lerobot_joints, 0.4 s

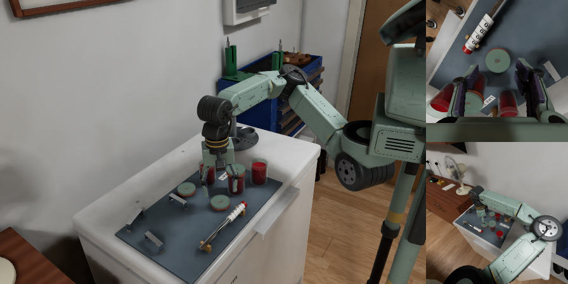R joints 45 110 -74 120 -64 94 -42, 590 130 74, 0 -1 -100, 87 50 -1, 70. Torso joints 582. Base. Camera 256 806 659, 40 -77 -50, -90 -43 -6
{"j1.pos": 45.1, "j2.pos": 110.3, "j3.pos": -73.7, "j4.pos": 119.6, "j5.pos": -64.3, "j6.pos": 93.8, "j7.pos": -41.9, "grip.pos": 58, "t1.pos": 581.9, "forward.pos": 0.0, "left.pos": 0.0, "turn_left.pos": 0.0}

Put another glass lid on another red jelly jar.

{"j1.pos": 45.1, "j2.pos": 109.3, "j3.pos": -75.1, "j4.pos": 120.9, "j5.pos": -66.0, "j6.pos": 92.3, "j7.pos": -41.3, "grip.pos": 58, "t1.pos": 582.0, "forward.pos": 0.0, "left.pos": 0.1, "turn_left.pos": 0.0}
